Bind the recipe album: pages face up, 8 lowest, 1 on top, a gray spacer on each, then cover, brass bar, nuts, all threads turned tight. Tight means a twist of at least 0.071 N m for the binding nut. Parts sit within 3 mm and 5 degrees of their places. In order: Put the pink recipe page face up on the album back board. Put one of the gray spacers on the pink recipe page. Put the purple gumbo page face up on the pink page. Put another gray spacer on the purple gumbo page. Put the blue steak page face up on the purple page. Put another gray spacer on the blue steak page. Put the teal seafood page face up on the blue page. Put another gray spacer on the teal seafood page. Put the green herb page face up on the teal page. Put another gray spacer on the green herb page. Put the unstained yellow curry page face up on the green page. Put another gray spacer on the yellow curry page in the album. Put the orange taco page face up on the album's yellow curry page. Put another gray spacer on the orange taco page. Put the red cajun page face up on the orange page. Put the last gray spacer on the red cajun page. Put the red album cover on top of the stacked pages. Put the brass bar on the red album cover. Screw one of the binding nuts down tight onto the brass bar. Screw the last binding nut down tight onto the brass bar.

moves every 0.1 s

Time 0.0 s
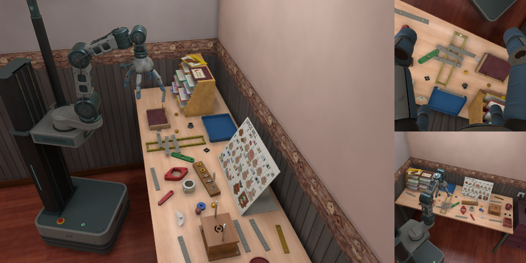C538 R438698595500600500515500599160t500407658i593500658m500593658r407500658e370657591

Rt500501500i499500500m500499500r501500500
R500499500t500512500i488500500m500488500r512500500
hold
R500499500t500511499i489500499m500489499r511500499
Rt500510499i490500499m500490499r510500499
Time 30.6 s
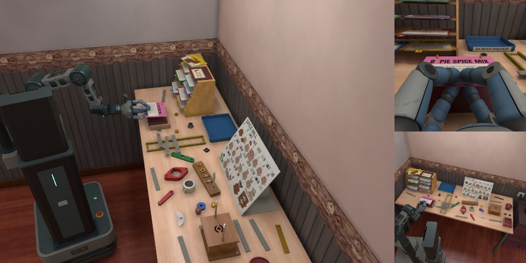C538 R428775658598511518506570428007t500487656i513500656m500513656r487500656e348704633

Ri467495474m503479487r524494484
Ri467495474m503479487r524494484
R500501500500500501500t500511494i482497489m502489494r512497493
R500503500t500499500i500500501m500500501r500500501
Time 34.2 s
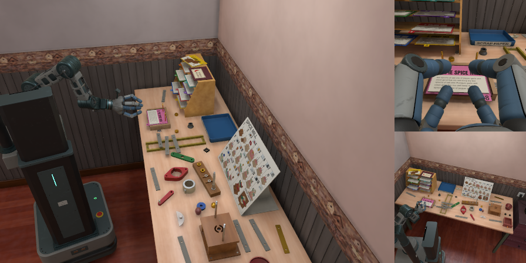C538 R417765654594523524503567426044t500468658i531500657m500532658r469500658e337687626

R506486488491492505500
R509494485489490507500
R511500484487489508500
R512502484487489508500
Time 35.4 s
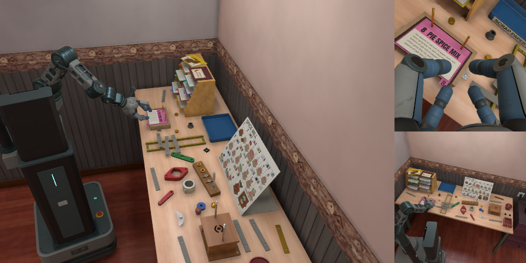C538 R430766635563569536527524407044t500468658i531500657m500532658r469500658e338674620

R513503486487489509500
R513504485487489509500
R512503485487489508500e516508500
R513503485487489508500
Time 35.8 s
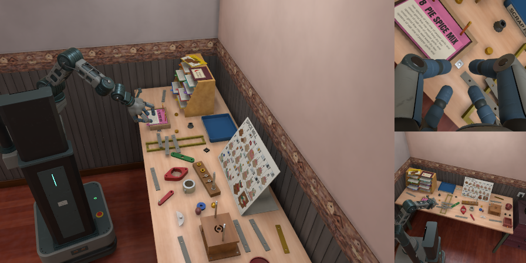C538 R434768628548582531541511409044t500468658i531500657m500532658r469500658e345676620

R513503486487489508500
R513504486487489508500
R513504486486489508500
R512504486486489508500
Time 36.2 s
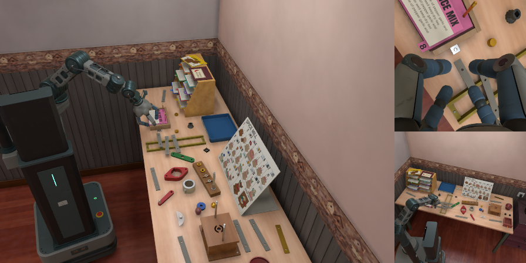C538 R439770621533592521555500416044t500468658i531500657m500532658r469500658e354680620

R513504486487489508500
R513504486487489508500
R513504486486489508500
R512504486486489508500
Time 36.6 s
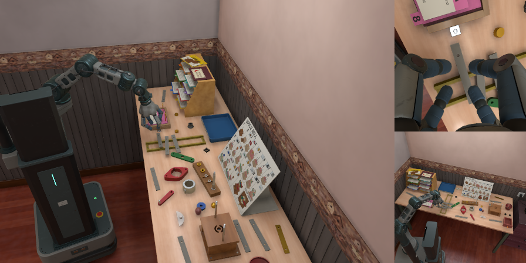C538 R444772615519598507568492427044t500468658i531500657m500532658r469500658e364685622

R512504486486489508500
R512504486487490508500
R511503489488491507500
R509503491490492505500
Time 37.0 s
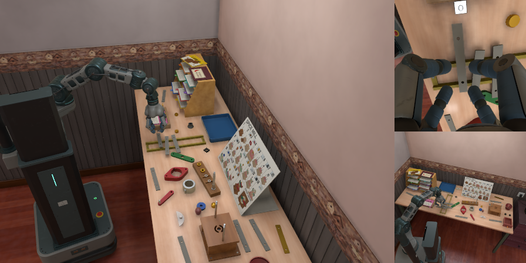C538 R449773609507599491580489440044t500468658i531500657m500532658r469500658e375691625

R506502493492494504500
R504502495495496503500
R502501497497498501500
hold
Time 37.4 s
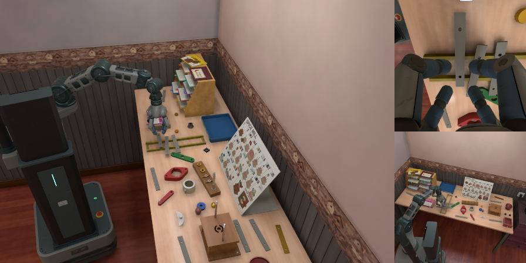C538 R451774606504599484584488447044t500468658i531500657m500532658r469500658e379693626

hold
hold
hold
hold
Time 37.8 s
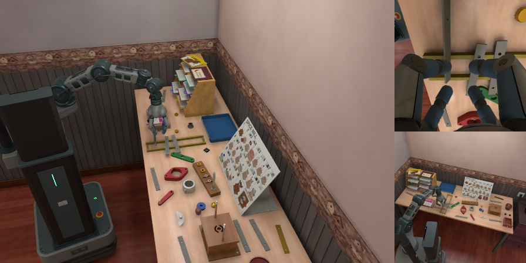C538 R451774606504599483584488447044t500468658i531500657m500532658r469500658e379693626

hold
hold
R500500500
R502500499500501500500
R506500498500502500500
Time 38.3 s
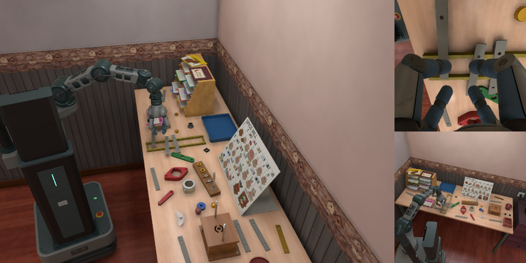C538 R451774606504599483583488446044t500468658i531500657m500532658r469500658e380693626

R511500495500503500500e511501493
R514501493500503500500e516498488
R516501489500503500500e519499484
R515501487500504500500e517501483
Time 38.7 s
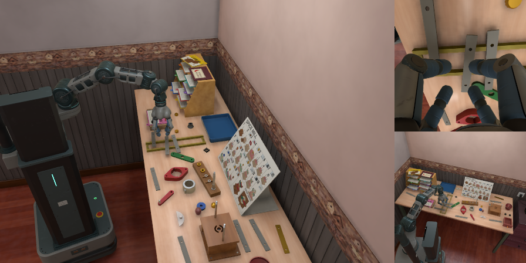C538 R457774602503598483581488442044t500468658i531500657m500532658r469500658e386693621

R514500486500505500500e516500480
R512500485501505500500e514499478
R510500484501504500500e510500479
R507500487500503500500e507500482
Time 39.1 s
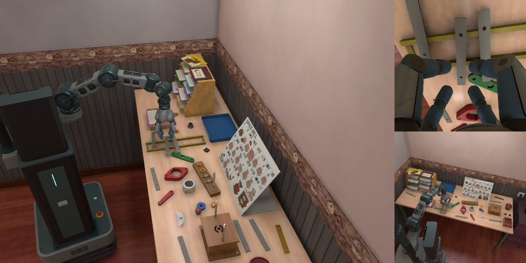C538 R462774596501599483577488437044t500468658i531500657m500532658r469500658e391694613

R504500490500503500500e505500485
R502499492e502498489
R501499495e501499494
Re500499498
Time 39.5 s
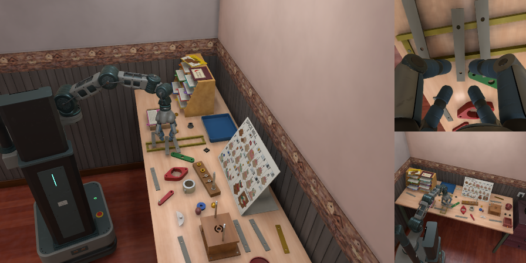C538 R462774593501599483575488435044t500468658i531500657m500532658r469500658e393694608

hold
hold
hold
R500505500503500500500
R500511500506499500500
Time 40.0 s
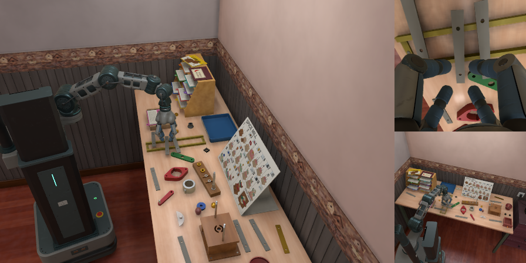C538 R462776593501599485575490435044t500468658i531500657m500532658r469500658e393693607

R500518498509498501500
R499521499510497501500
R499521499509497500500
R499518500507498500500
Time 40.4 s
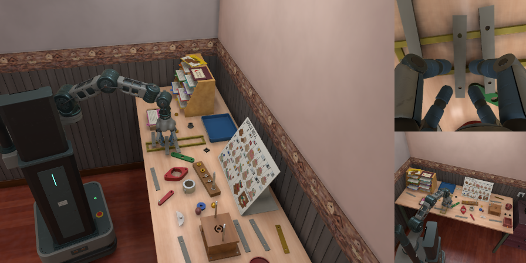C538 R462784593500600497578498437044t500468658i531500657m500532658r469500658e394695601

R500515500504499500500
R500513499
R500509500
R500506500
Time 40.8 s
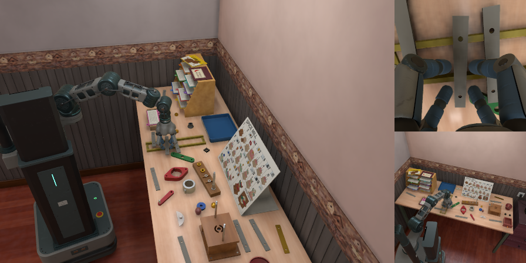C538 R462789593500600500578500438044t500468658i531500657m500532658r469500658e395697599

hold
hold
Rt500505500i495500500m500495500r505500500
hold
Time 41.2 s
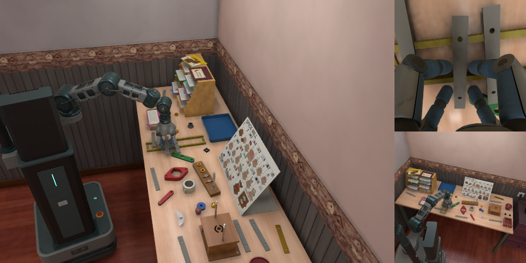C538 R462790593500600500578500438040t500471658i529500657m500530658r471500658e395698599

Rt500505500i495500500m500495500r505500500
Rt500506500i495500500m500495500r505500500
Rt500505500i495500500m500495500r505500500
Rt500506500i495500500m500495500r505500500
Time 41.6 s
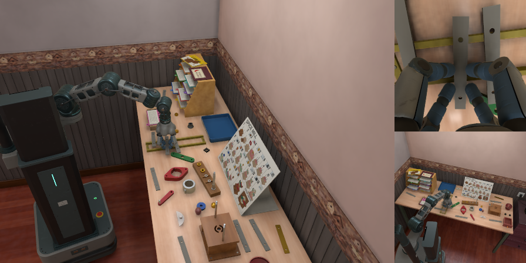C538 R462789593500600500578500438028t500477658i524500658m500524658r476500658e395698599

Rt500501500i495500500m500495500r505500500
Rt500502499i498500499m500498499r502500499
Rt500507497i491500496m500491496r509500496
Rt500508497i490500495m500490495r510500495
Rt500507497i490500495m500490495r511500495
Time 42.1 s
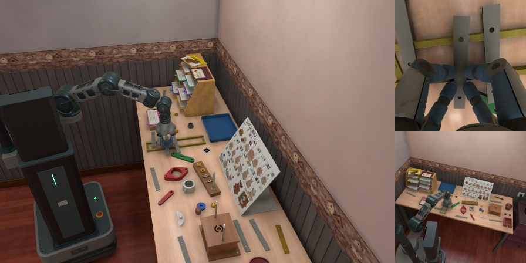C538 R462789593500600500578500438020t500480657i520500657m500519656r479500657e395698599

Rt500506497i490500496m500491496r511500495
R500500501t500507496i489500494m500490495r512500494
R500497501t500508496i488500494m500489494r513500493
R500492501t500509496i487500493m500487494r514500493
R500484500i486500493
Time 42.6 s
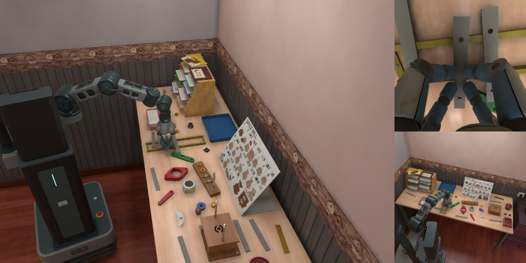C538 R462787593500600500578500438020t500480657i520500656m500519656r479500657e394697599

R500477500
R499469500
R499465502
R497466509
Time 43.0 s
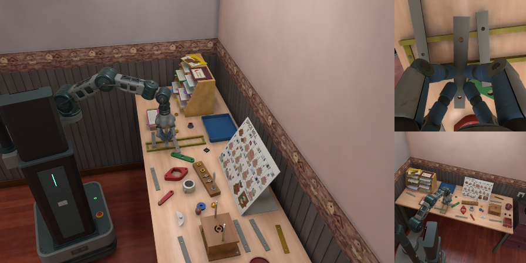C538 R462774594501600500578499438020t500480657i520500656m500519656r479500657e392692600

R495471517500499500500
R491479527500498500500
R488486535500498501500
R485493544500498501500
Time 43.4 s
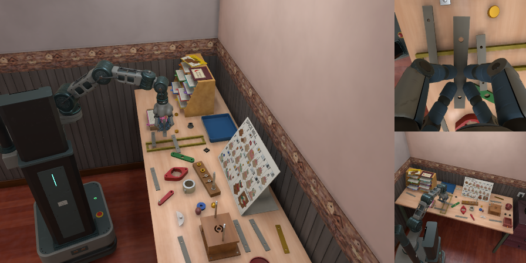C538 R458766606500600500580500440020t500480657i520500656m500519656r479500657e388685606

R484498550500498500500
R483501553500497500500e488489525
R483502552500497500500e489492524
R483502551501497500500
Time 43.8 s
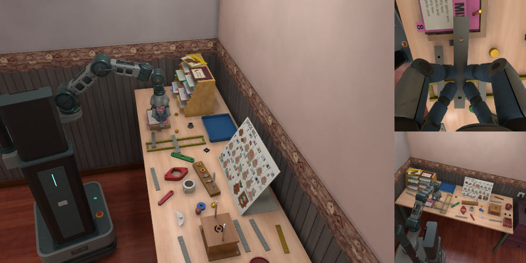C538 R451766628500600500582499443020t500480657i520500656m500519656r479500657e383681617

R482501554
R483501553500498500500
R484502550500497501500
R486502544
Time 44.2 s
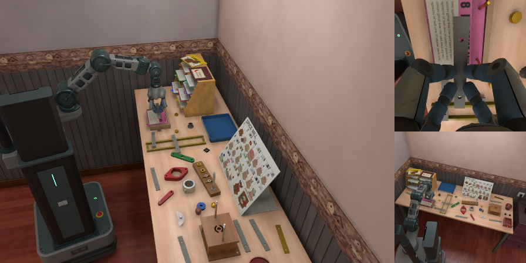C538 R445767650500600500584500446020t500480657i520500656m500519656r479500657e379680629

R488501537500498500500
R491500526
R494500518
R498500509501499500500
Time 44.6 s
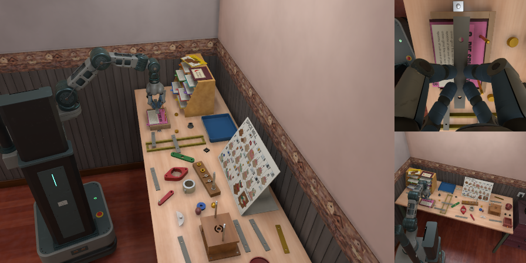C538 R441767661500600500585500447020t500480657i520500656m500519656r479500657e377681636

R499500503
hold
hold
hold
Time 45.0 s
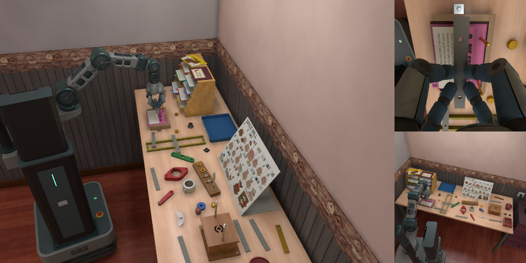C538 R441767661500600500585500447020t500480657i520500656m500519656r479500657e376681636

R505500500
R510501500
R516503500
R519503500500499500500
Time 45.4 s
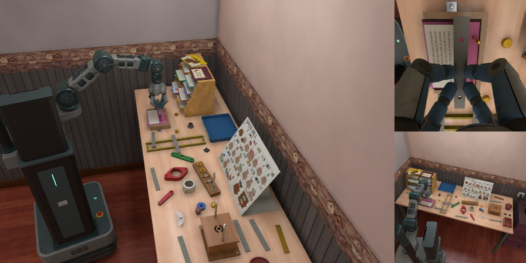C538 R446768661500600500585500447020t500480657i520500656m500519656r479500657e380685636

R519504501
R517505501
R512505501500499499500
R507505500
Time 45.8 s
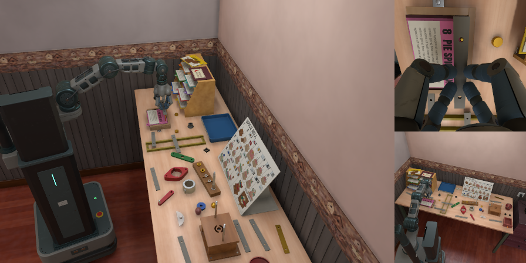C538 R452770661500600500586500449020t500480657i520500656m500519656r479500657e385693636

R502505500
R501505500
R500504500
R500503500
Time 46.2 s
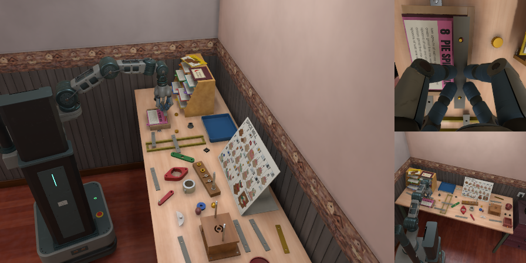C538 R453772661500600500586500449020t500480657i520500656m500519656r479500657e386694636

hold
hold
hold
R500504500
R500509500
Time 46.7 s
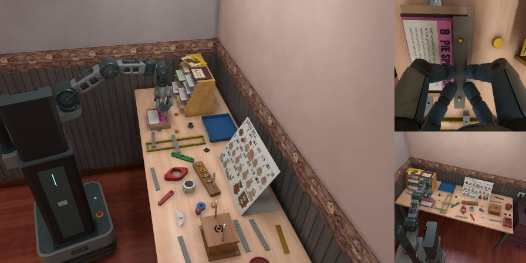C538 R453773661501600500586500449020t500480657i520500656m500519656r479500657e386695636

R500514500
R500519500t500510495i485500492m500486492r516500492
R500527500499500501500t500511494i483500491m500484491r518500491
R500534500t500512494i481500490m500482490r519500490
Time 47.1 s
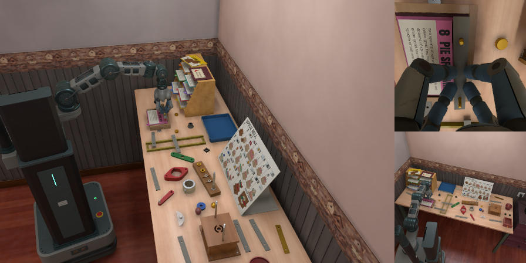C538 R453780661500600500586500449019t500481656i520500656m500519656r480500656e386696637

R501526501i480500490m500481490r520500490
R499508500
R500503500t500508496i486500493m500486493r515500493
R501502500t500498499i499500498m500499498r501500498
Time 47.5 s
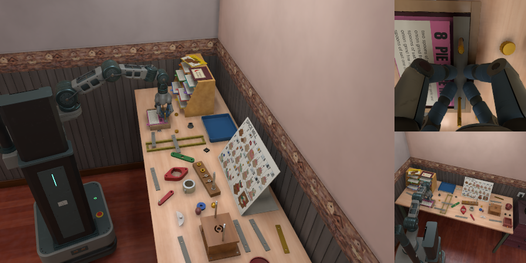C538 R453785661500600500586500449019t500481656i520500656m500519656r480500656e387699637

R500494500t500491501i507500501m500508501r493500501
R500488500t500490501i509500501m500510501r491500501
R500480500t500492502i509500502m500510502r491500502
R500474500t500497501i504500501m500505501r495500501
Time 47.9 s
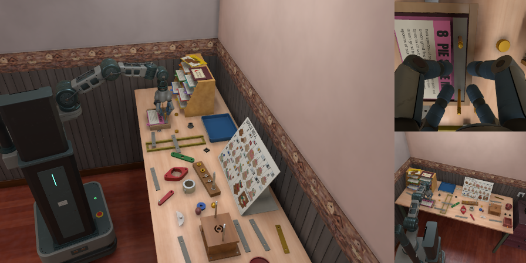C538 R453778661500600500586500449038t500471657i528500657m500528657r472500657e387697637

R499469500501501500500m500501500r499500500
R499468500503503499500t500501500
R500471500505505497500
R500476500506506496500
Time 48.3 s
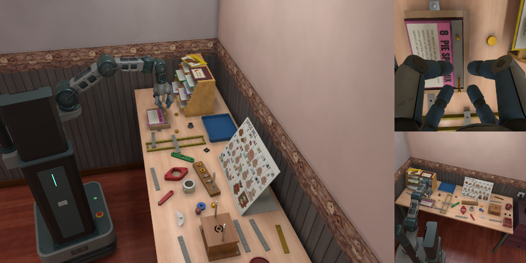C538 R453766661504600505583499445038t500472657i529500658m500529657r471500657e384690635

R500483500508508495500
R500488500511510494500
R499491500512512494500e487475483
R499493500512512493500
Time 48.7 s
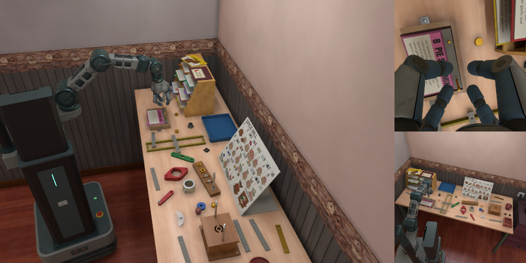C538 R453761662514597518574501432038t500472657i529500658m500529657r471500657e378680630

R500495500513512493500
R499495501513512493500
R496495502512512493500
R493496503512511492500
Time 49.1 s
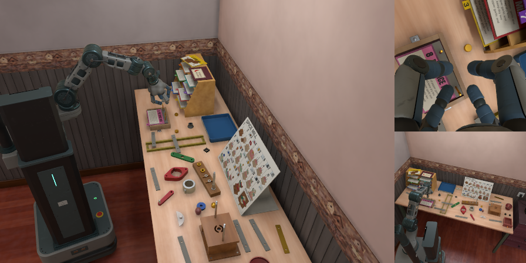C538 R453759663529590531561507421038t500472657i528500658m500529657r471500657e371673625

R490497505512511492500
R488497506513512493500
R485498508513512493500
R483499508512512493500
